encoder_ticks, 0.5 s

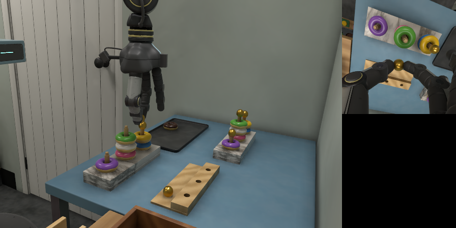R joints 22 44 28 100 -28 43 -74, 744 -9 165, 1 1 -100, -9 100 1, 15, tips 0 -21 175, 30 97 175, 0 18 178, -30 97 176. Torso joints 595. Camera 1001 -638 367, -26 92 -28, 96 28 5
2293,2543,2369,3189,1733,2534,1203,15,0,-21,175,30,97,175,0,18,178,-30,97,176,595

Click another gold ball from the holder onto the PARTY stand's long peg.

2303,2498,2376,3266,1741,2508,1217,1,0,-3,168,30,95,177,0,-10,165,-30,95,176,595
